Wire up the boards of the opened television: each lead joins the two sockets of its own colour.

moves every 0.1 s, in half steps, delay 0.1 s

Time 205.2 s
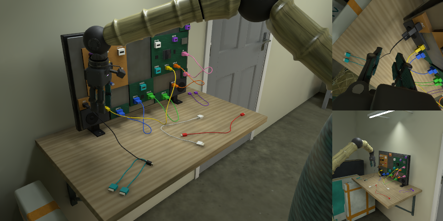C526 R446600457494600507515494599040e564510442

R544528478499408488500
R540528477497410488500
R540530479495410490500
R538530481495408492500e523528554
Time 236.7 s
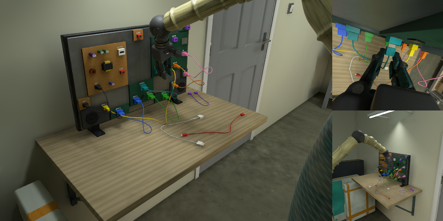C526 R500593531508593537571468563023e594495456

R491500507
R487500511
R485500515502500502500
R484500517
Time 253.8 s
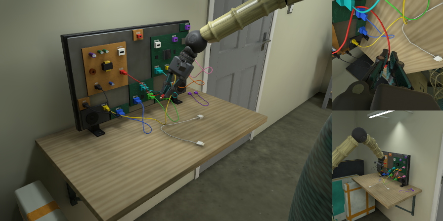C526 R502600491449584480579536450009e631493472

R491450513442562515500
R491450513438558515500
R491450513435554514500
R491450513433550512500
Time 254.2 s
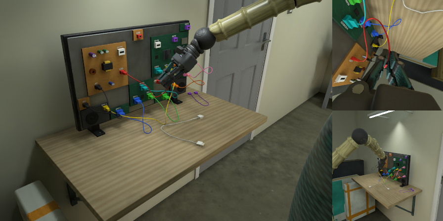C526 R500589495430567475541509409009e642496476

R491450513429546510500e549542538
R489448513425542510500e547546540
R489448515423538509500
R489448515423534509500
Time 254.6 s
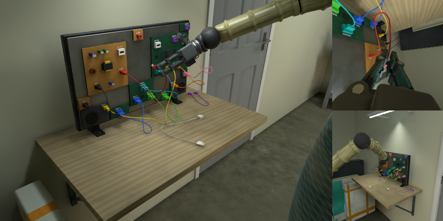C526 R498578498416546471509459409009e653504483

R489444515421528509500
R488440519417524509500
R484438523415518509500
R482436525417514507500
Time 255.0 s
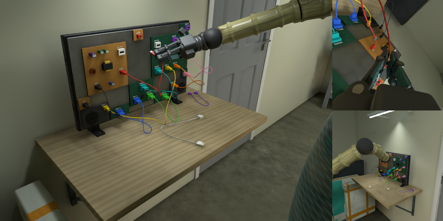C526 R495565502407521469497413450009e659513490

R475440528427508506500
R471448532441504507500
R467470531467502505500
R472492528
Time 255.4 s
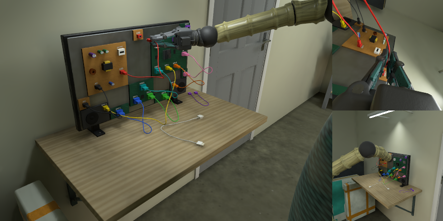C526 R490553509405501469499400499009e657518493

R483498515
hold
hold
hold
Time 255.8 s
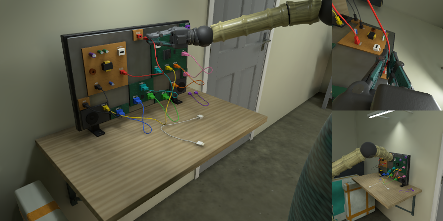C526 R487552512405500469500400500009e652519494

hold
R494498505
R487496511
R487498511
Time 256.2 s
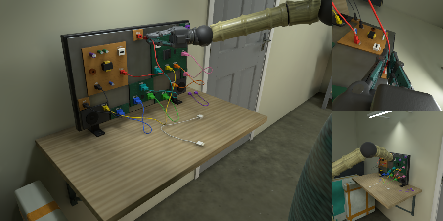C526 R486552513405500469500400500009e652519494

R491498509498500500500
R495498508
R495498506
R494500503
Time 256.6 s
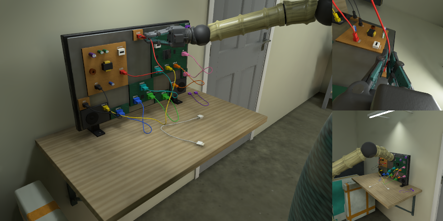C526 R485552516405500469500400501009e649519494

R494500503
R492500505
R491500507
R489500511
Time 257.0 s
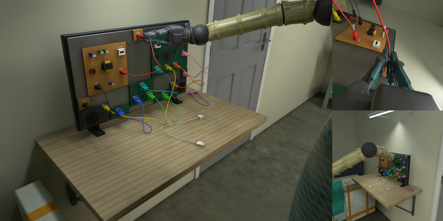C526 R483552516405500468500400501009e647520494

R484500517
R484500517
R485500515
hold
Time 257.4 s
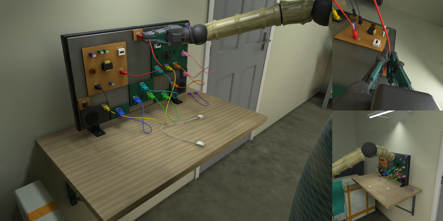C526 R482552518405500468500400501009e645520494

hold
R491500509e502508504
R496500502e510506503
R500500498e510504503
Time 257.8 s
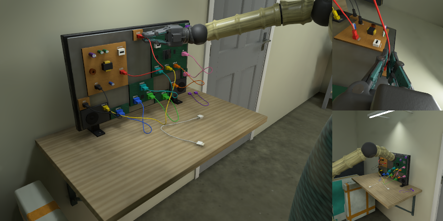C526 R482552518405500468500400501009e645520494

R502500496
hold
R502500496
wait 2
R500500498
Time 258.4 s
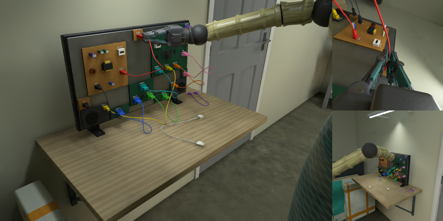C526 R482552518405500469500400501009e646521495

R500500500500500500511
hold
R500498500
hold
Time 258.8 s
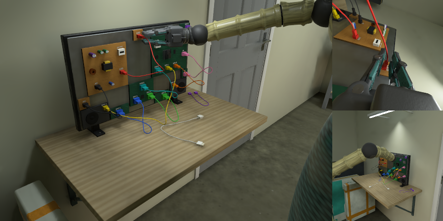C526 R483552518405500469500400501020e646521495

hold
R498500498
hold
hold
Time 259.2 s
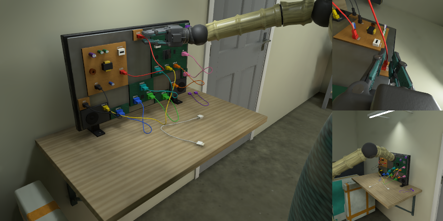C526 R482552518405500469500400501020e646521495

hold
hold
R526500496
R555502493
R578510483
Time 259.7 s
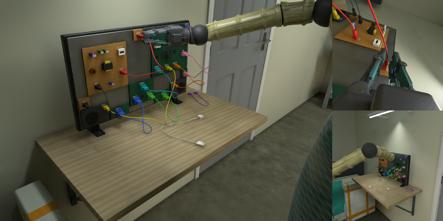C526 R484552517405500469500400501020e649520495

R585528473506498497527
R575558468529498486500
R563580467552496478500
R553586468565490473500
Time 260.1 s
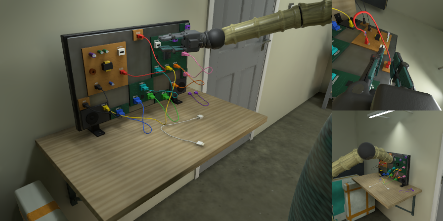C526 R502559512405506469496400491039e665519493

R549584472569484470500
R544580476569480468500
R540576475569476466500
R538572477567470464500e440412427
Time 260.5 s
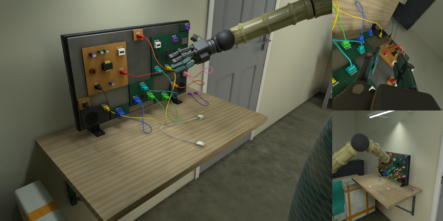C526 R513578506413540471481419445047e666504483

R538570479563466463500e428420426
R538570483559462463500
R537568485555458463500
R537570485552454460500
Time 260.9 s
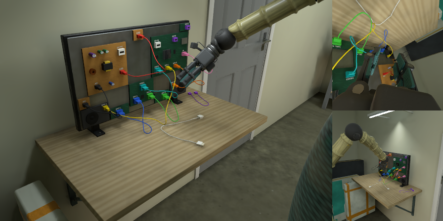C526 R522593501433572479484459410047e652488468

R537572487548452458500
R539574493542450457500e389474438
R540576501538446455500e388490448
R542578522534444455500
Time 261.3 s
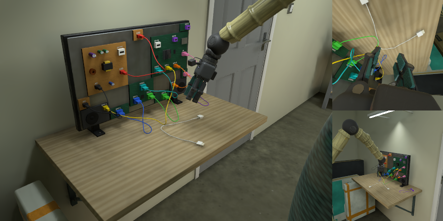C526 R530609498464592489513493401047e631480455

R539576541528444454500
R526558571520452458500
R512540591515462465500
R505536585508478479500
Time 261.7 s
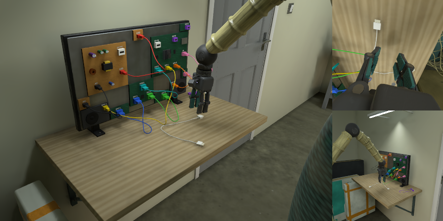C526 R538624507497600500550502414047e609484451

R503540560
R501540532e485530531
R499536510e488520519
R498522502
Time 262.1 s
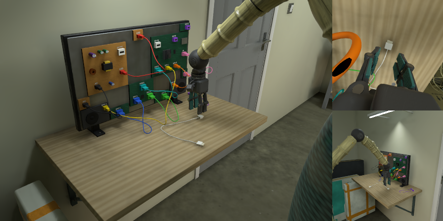C526 R540633521506600503559499419047e601493458

hold
hold
hold
R498510498502500500485
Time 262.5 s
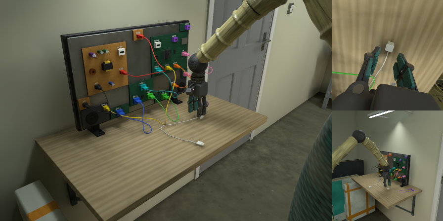C526 R539636521506600503559499419047e600494459

R496522498
R498526500
R500524502
R500520500
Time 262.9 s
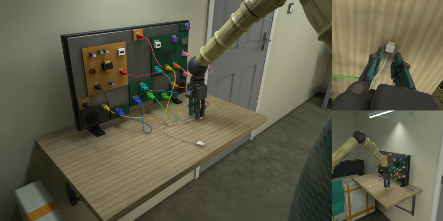C526 R539640521506600504559500419032e598496460

R500516498
R500508498
R500502500
R500500500500500500468
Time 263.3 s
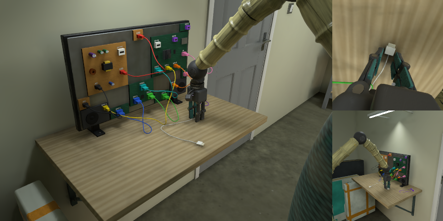C526 R539643521506600504559500419032e596498461

hold
hold
hold
hold
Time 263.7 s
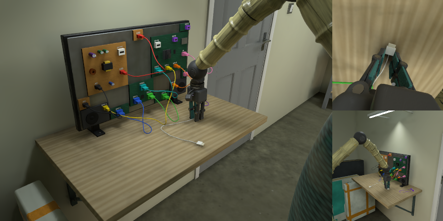C526 R539643521506600504558500419022e596498461

hold
R502474496
R507444487500498502500
R521424464500490502500e549444466
R533418445500480500500e564436459
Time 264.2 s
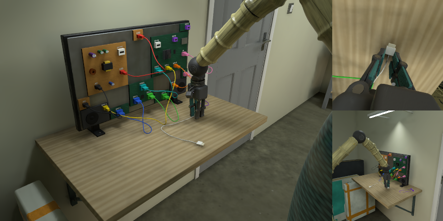C526 R540638520505600504559500419022e599494458

R525406442498462498500e580436463
R510394449496444498500
R495386465496430500500
R482382478496422500500
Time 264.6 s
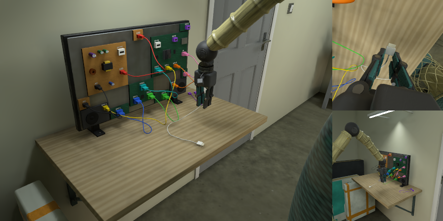C526 R544617508504600505579500439022e615480449

R469382489498418500500e583492519
R460382497498416500500e572506530
R451386508500416500500e549516538
R442392519500418500500e526524542
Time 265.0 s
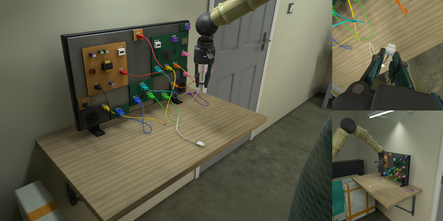C526 R539591505500600505600500496022e633477452

R431406536502422500500e496534548
R421422551502428500500e472544550
R416438561502442500500e446548547
R416452567502458500500e430550540
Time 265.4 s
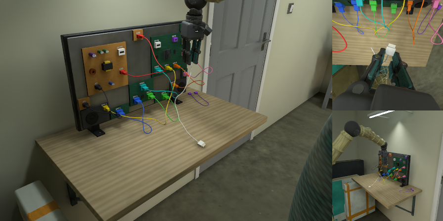C526 R524570513497600505586500552022e633484461

R426466562502476502500
R439480555
R454490542
R467498531
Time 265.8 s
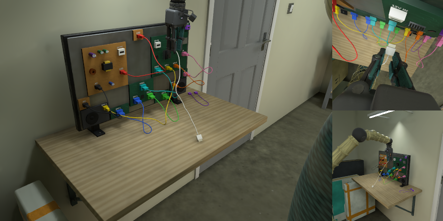C526 R509561526496600504573500568022e618494468

R482502519
hold
hold
hold
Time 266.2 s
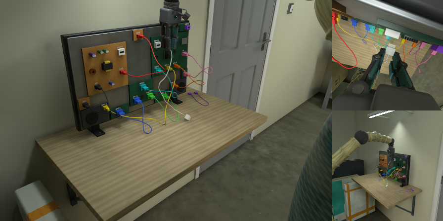C526 R505561531495600505573500568022e613497469

hold
hold
hold
hold
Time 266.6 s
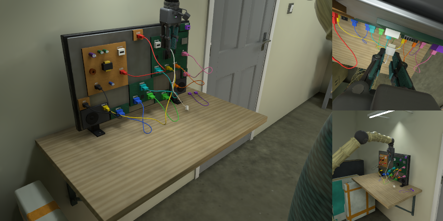C526 R505561531495600505573500568022e613497469

hold
hold
hold
R498498500
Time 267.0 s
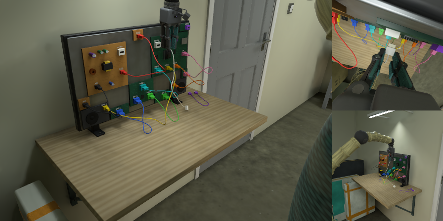C526 R505561531495600505573500568022e613497469

R490498499
R484498501500498498500
R484496501
R488498501
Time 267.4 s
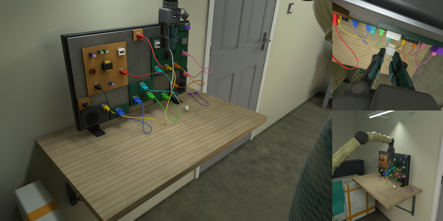C526 R503561531496600505573500568022e611498469

R492498503500500500500
R495500506
R495500506
R494500505
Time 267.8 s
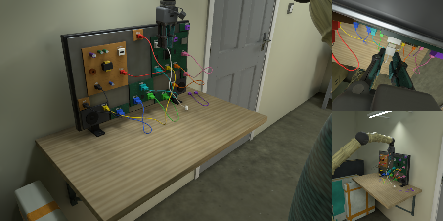C526 R501561532496600504573500568022e608499469

R494498505
R491500509
R487500513
R484500517
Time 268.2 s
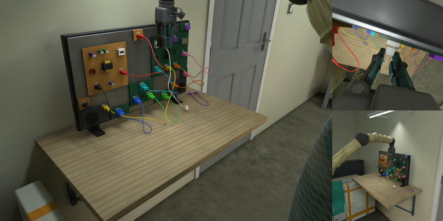C526 R500561533497600504573500568022e606501469

R482500519
R480500520
R480502520
R484502517
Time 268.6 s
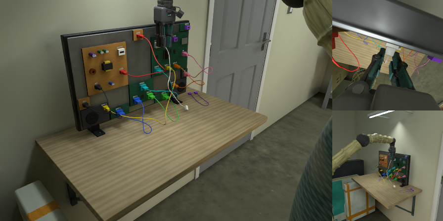C526 R499560534498600502573500568022e603503470

R491504509
R498502504e520490502
R500502498
R502502496
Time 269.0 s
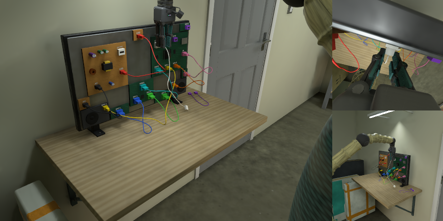C526 R499561534497600504573500568022e604502470

hold
hold
R502500496
hold
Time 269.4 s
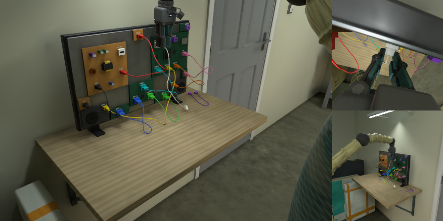C526 R499561534496600505573500568022e606501470

R502500496
R500500498
R498500500498500498511
hold
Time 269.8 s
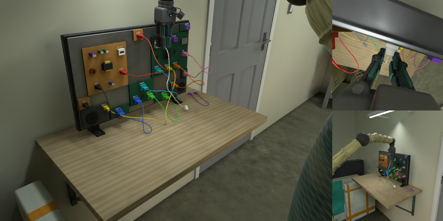C526 R499561534496600505573500568022e606501470

hold
hold
hold
hold
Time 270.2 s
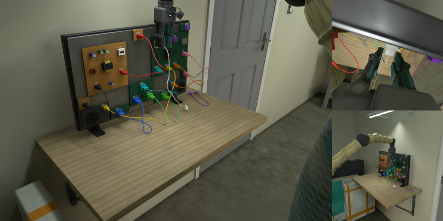C526 R499561534496600504573500568033e605502470

R511476487
R527456472500504500500
R550456452502518502500
R569478442504532504514e589432466
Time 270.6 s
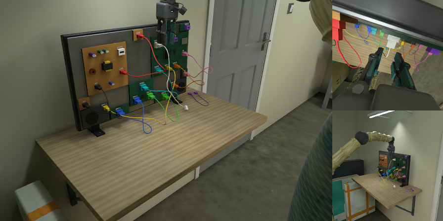C526 R503555530496600505575500566033e608498468

R581518443501546506500
R587558449499558506500
R584582455497566506500
R576590462495570506500e545464464
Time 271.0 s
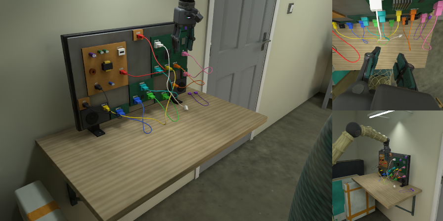C526 R521562518494599508594503533047e628484459

R562598479495572506500e517476471
R546610498497576508500e488486477
R524616520501576512500e462496481
R505616537507574517500e437504483
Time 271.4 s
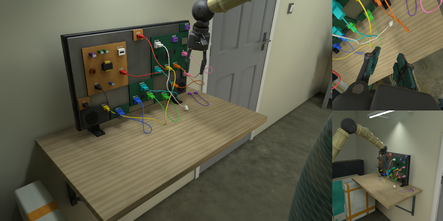C526 R533585514493599510597509477047e632478452

R490612551516572525500e418508479
R479606560523568532500e398512469
R475602560527560538500e379518459
R473596558530550543500e364530452
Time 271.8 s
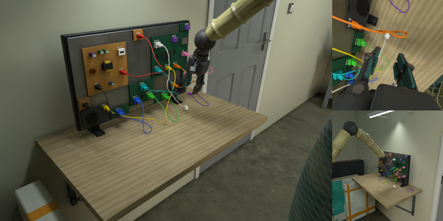C526 R531610526483594528568532434047e615480448

R478584548529538539500e366542452
R483572537523526532500
R488556523514514519500
R491542513507504507500
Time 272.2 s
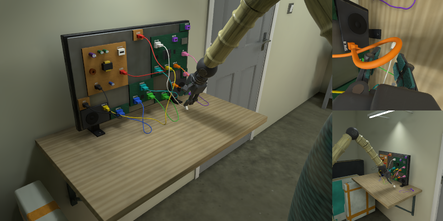C526 R527628536471581550538558428047e588488440

R494524505
hold
R498500498
hold
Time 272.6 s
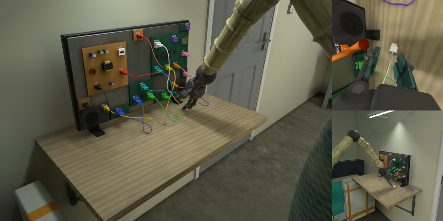C526 R526633537470580552536560429047e581493440

R498502500500500500487
R498512504498498498500
R495524506494498495500
R494528505494498495500
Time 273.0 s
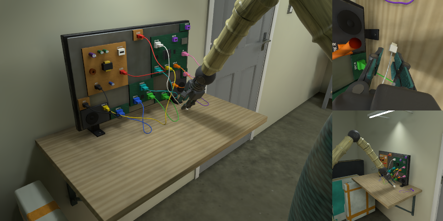C526 R526635537471581551538559428034e581494441

R496526504
R498520502
R498514502
R500510500
